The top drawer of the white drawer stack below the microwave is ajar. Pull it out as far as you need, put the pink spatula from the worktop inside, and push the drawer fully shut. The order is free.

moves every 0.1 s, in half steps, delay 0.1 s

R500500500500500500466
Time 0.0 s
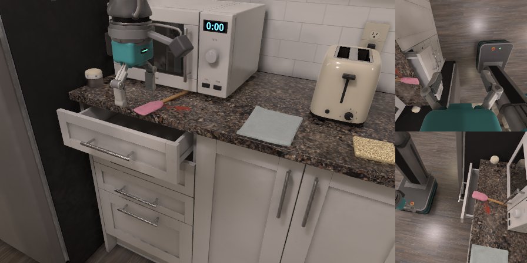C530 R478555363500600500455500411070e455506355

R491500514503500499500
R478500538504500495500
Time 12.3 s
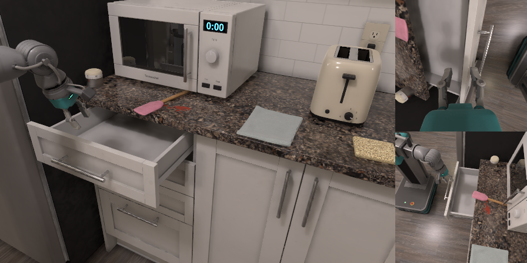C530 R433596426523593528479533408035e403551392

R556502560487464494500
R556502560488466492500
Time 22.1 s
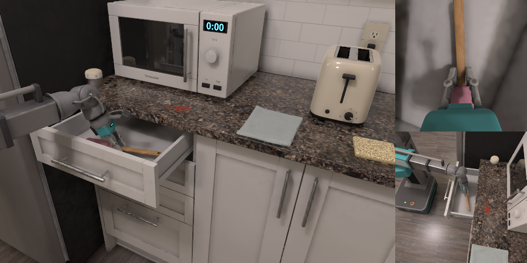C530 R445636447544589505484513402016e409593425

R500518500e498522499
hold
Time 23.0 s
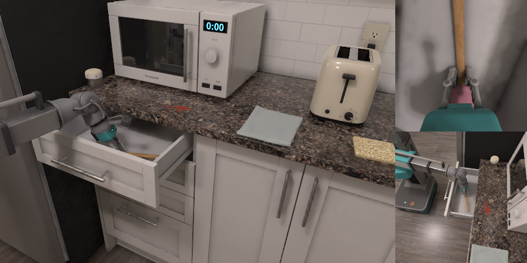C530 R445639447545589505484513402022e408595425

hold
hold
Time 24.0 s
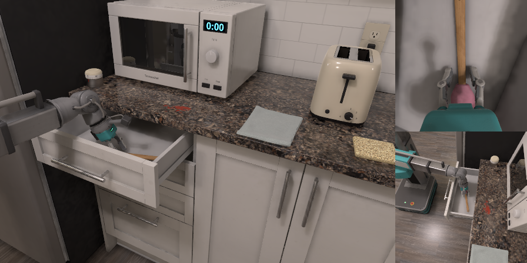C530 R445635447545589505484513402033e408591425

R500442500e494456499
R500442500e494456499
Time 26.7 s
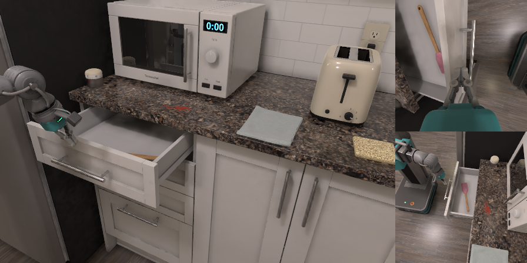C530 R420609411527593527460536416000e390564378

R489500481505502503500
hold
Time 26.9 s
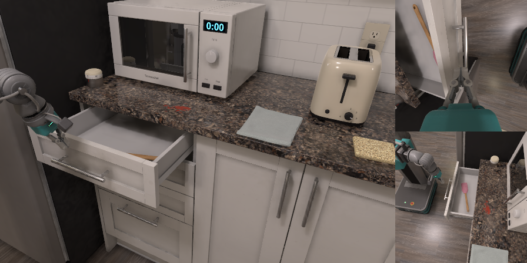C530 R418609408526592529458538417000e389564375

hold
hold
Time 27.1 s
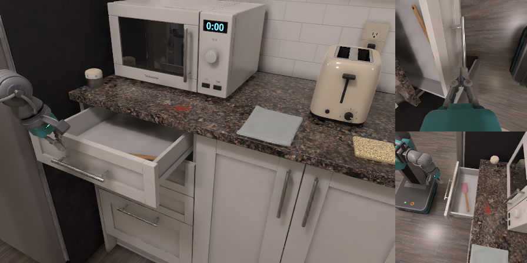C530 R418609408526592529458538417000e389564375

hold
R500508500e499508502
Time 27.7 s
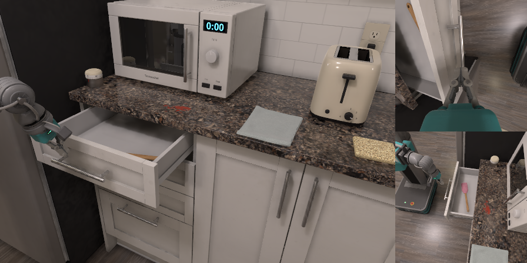C530 R418617408525592529458537417000e389571375

R500556500e503544504
R500556500e501544503
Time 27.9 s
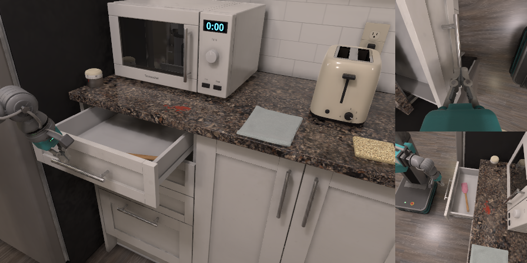C530 R418621408525593528458537417000e390576376

R500554500e500544500
R500556500e500544500
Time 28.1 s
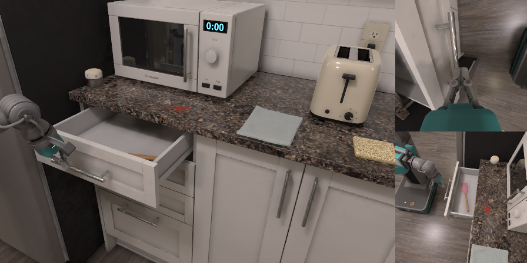C530 R418626408525593528458537417000e390581376

R500554500e500544500
R500554500e500544500
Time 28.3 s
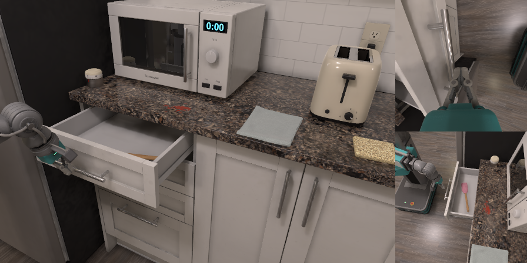C530 R418632408525593528458537417000e390586376

R500548500e498544499
R500536500e495538496
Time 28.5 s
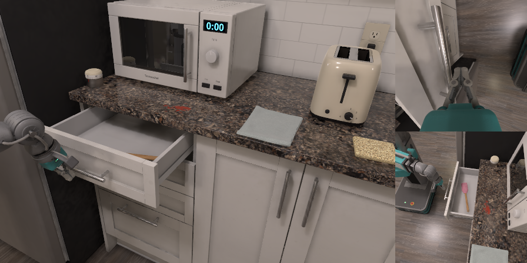C530 R418637408525592529458537417000e389591375

R500518500e497520496
hold
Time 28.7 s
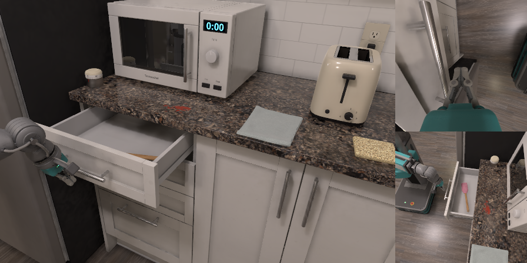C530 R418638408526592529458538417000e389593375

hold
hold
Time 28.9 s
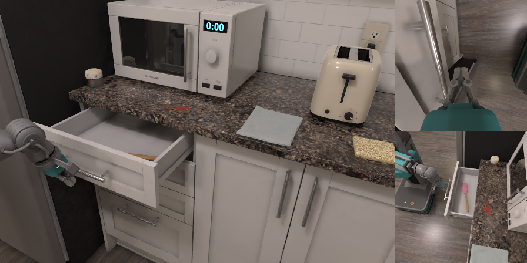C530 R418638408526592529458538417000e389593375

hold
R506498510
R512498521
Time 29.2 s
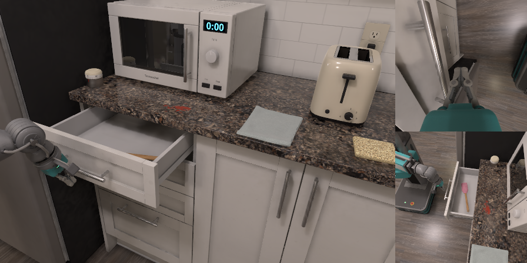C530 R419638409526592529458538417000e390593376

R516500532501500498500
R520500538503500499500
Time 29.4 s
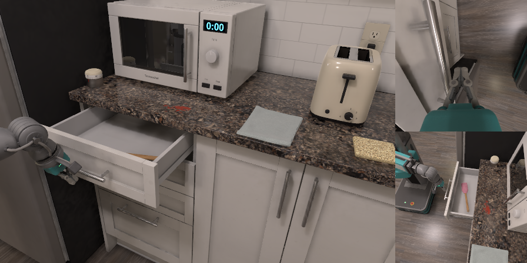C530 R420638411526592529459538417000e391593379

R526498552
R534498565503500499500
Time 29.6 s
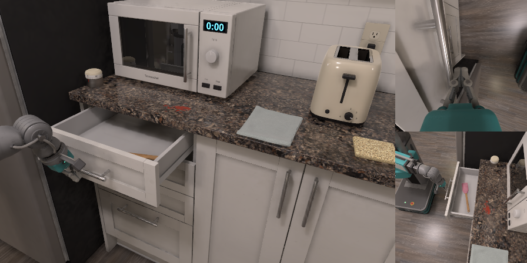C530 R422638415526592530459539418000e394593383

R541496577504500497500
R544496585504500497500
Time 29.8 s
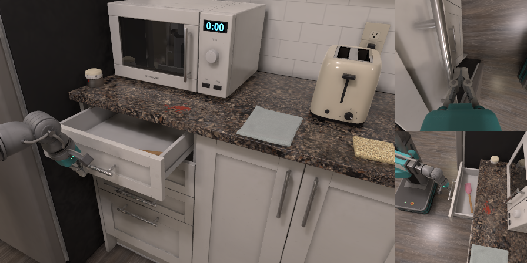C530 R426638422527591531459540418000e397593390

R548496591
R548496591504500500500
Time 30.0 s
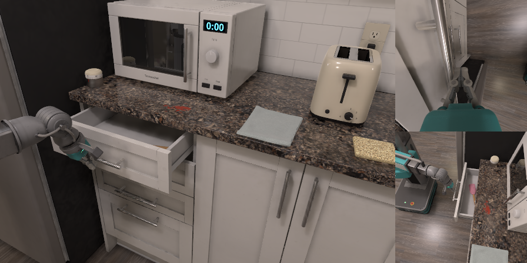C530 R430638431527591532459541418000e402593399

R547496588505500498500
R546496586
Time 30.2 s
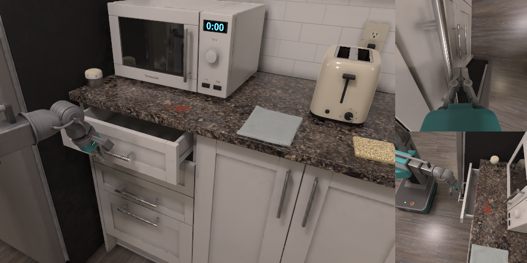C530 R435637441527590533459542419000e407593408

R542498580504500497500
R537496571504500497500
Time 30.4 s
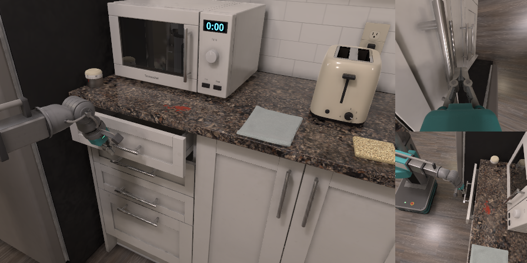C530 R440637450528590534459543419000e411593416

R529496556
R523498544503500499500
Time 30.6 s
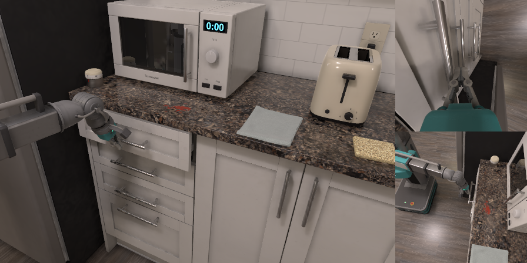C530 R443637457529589535460544420000e415593422

R517498530
R512498521
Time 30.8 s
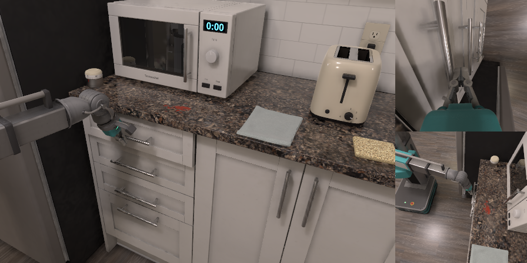C530 R445637461529589535460545420000e417593425

R507498512
R503500508
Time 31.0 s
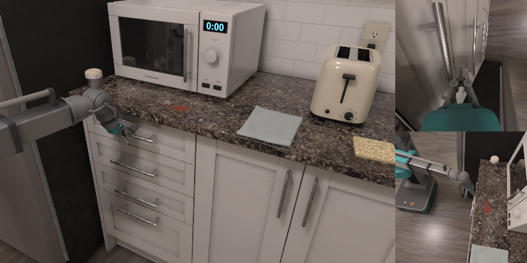C530 R447636463529589535460545420000e417593427

hold
R504500506
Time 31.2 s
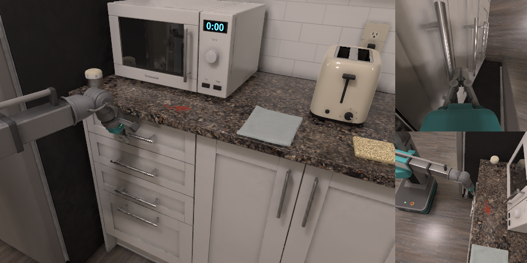C530 R447636463529589535460545420000e417593427

hold
R504500506503500499500
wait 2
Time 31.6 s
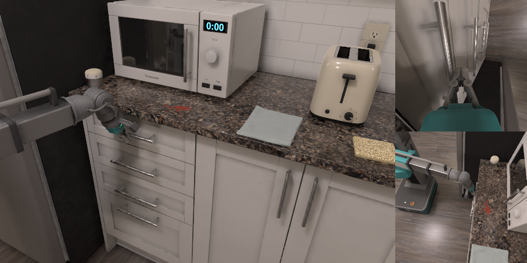C530 R447636463529589536460545420000e417593426

R492500485499500502500
R480502462499500502540
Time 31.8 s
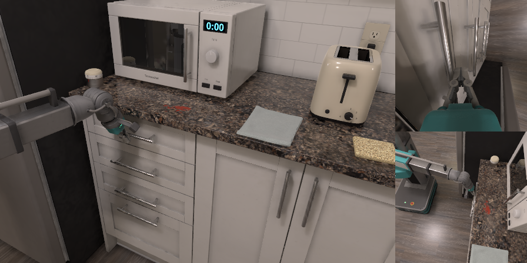C530 R446637463529589536460545420000e417593425

R468502436497500501540
R463504425496500503540
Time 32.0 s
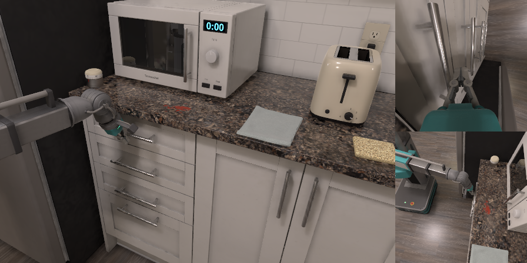C530 R444637458528589536460545420000e414593419

R461502424496500503540
R465502435496500503540
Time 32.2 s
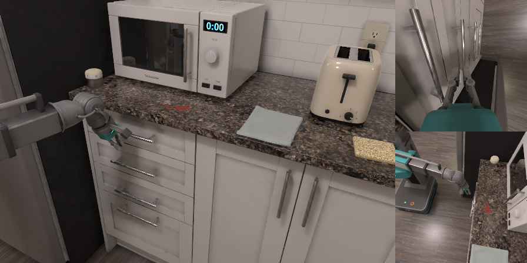C530 R439637448527590534459543419017e410593412

R473502450497500501540
R481500465499500502540
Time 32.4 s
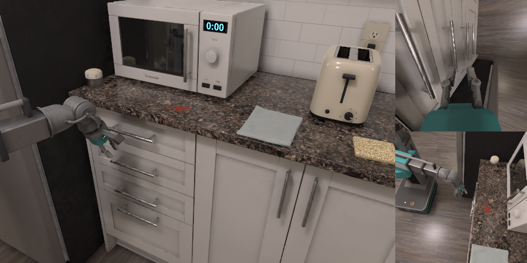C530 R436637442527590533459542419035e407593406

R492500481499500502535
hold
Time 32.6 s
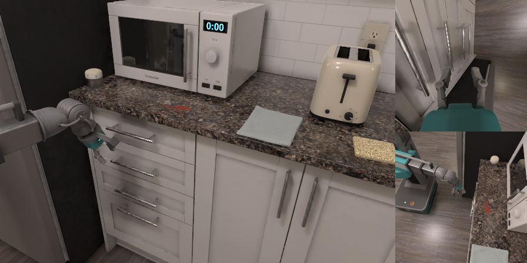C530 R434637440526590533459542419048e406593404

R500500500
hold
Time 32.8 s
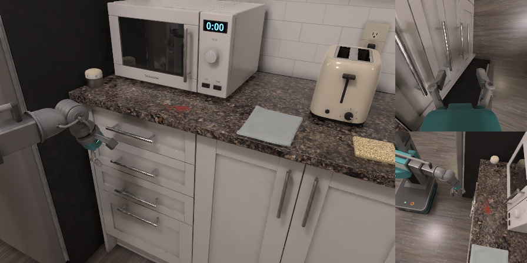C530 R435638439526591533459542419065e406593404

hold
hold
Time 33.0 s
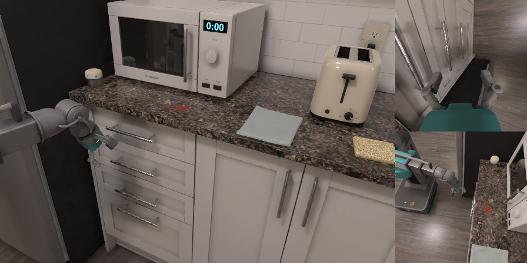C530 R434638439526591533459542419070e406593404

hold
hold
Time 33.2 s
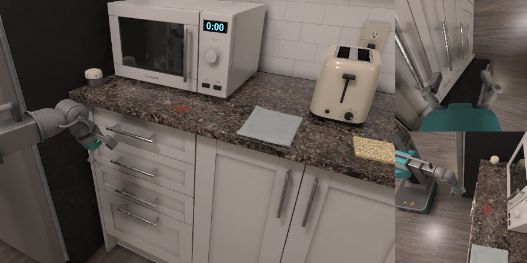C530 R434638439526591533459542419070e406593404

hold
hold
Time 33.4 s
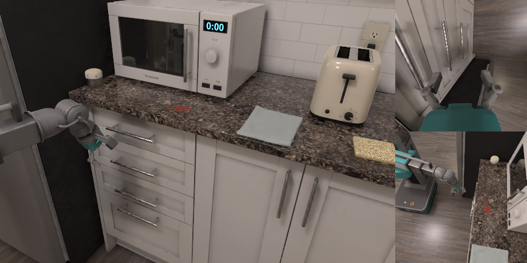C530 R434638439526591533459542419070e406593404

hold
hold
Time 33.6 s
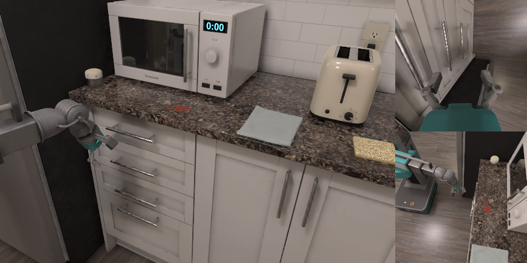C530 R434638439526591533459542419070e406593404

hold
hold
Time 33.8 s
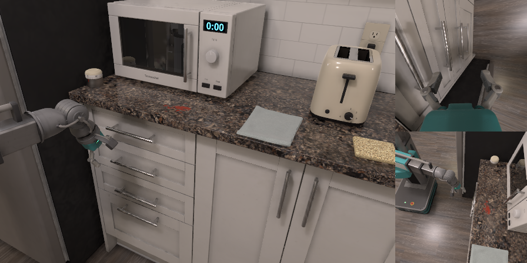C530 R434638439526591533459542419070e406593404

done
